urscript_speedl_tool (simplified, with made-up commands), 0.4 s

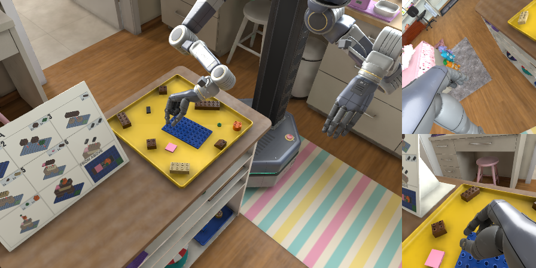R -81 861 778, -35 71 -61, -87 0 49, 0, tips 15 36 125, 16 58 126, 6 44 74, -10 40 66, -22 39 60. L 410 687 642, 0 100 0, 68 0 74, 96, tips 15 12 123, 21 -106 124, 4 -106 125, -13 -107 122, -28 -104 102. Base. Camera 916, 2 77 64, 100 -3 0

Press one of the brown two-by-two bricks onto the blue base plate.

right: speedl(in_tool([0.068, 0.023, 0.041, 0.42, -0.06, -0.43]), a=5)
right: rq_move(190)
right: set_thumb([0.000, -0.016, 0.000])
right: set_index([0.000, 0.017, 0.000])
right: set_middle([0.000, 0.000, 0.000])
right: set_ring([0.000, 0.000, 0.000])
right: set_little([0.000, 0.000, 0.000])
left: speedl(in_tool([0.000, 0.000, 0.000, 0.00, 0.00, 0.00]), a=5)
left: rq_move(0)
left: set_thumb([0.000, 0.000, 0.000])
left: set_index([0.000, 0.000, 0.000])
left: set_middle([0.000, 0.000, 0.000])
left: set_ring([0.000, 0.000, 0.000])
left: set_little([0.000, 0.000, 0.000])
set_base([0.000, 0.000, 0.000])
